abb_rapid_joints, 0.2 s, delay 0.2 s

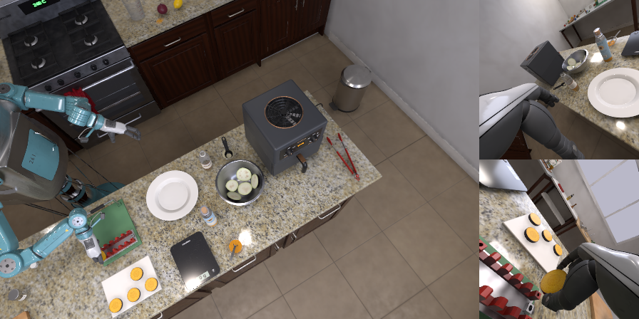R joints 33 62 -39 111 26 -115 92, 385 -479 107, -21 -16 -97, 34 -94 8, 34, tips 15 13 124, 16 81 126, 7 43 70. L joints 74 -6 -42 77 18 -106 45, 562 -15 299, 0 0 -100, -100 0 0, 96, tips 15 12 123, 21 -106 124, 4 -106 125. Torso joints 419. Base. Camera 1086 -737 1418, -2 43 -90, 99 -12 -8
T_ROB_R: MoveAbsJ [33.0,62.4,-38.7,111.5,26.1,-115.3,92.2], vmax, fine, tool0;
T_ROB_R: g_MoveTo 34.1;
T_ROB_R: Set_thumb [15.2,13.1,124.4];
T_ROB_R: Set_index [15.7,80.9,125.9];
T_ROB_R: Set_middle [6.7,43.4,69.9];
T_ROB_L: MoveAbsJ [73.9,-6.4,-42.3,77.4,18.5,-106.4,44.9], vmax, fine, tool0;
T_ROB_L: g_MoveTo 96.0;
T_ROB_L: Set_thumb [15.2,12.0,123.1];
T_ROB_L: Set_index [21.2,-105.7,124.2];
T_ROB_L: Set_middle [4.1,-106.2,125.3];
Set_torso [419.1];
Set_base [0.0,0.0,0.0];

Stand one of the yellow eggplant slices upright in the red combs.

T_ROB_R: MoveAbsJ [59.6,62.2,-73.8,106.3,41.0,-115.1,94.4], vmax, fine, tool0;
T_ROB_R: g_MoveTo 30.8;
T_ROB_R: Set_thumb [15.1,14.8,124.3];
T_ROB_R: Set_index [15.4,79.3,125.8];
T_ROB_R: Set_middle [6.6,43.4,70.2];
T_ROB_L: MoveAbsJ [73.9,-6.5,-42.3,77.4,18.5,-106.5,44.9], vmax, fine, tool0;
Set_base [0.1,0.0,0.0];
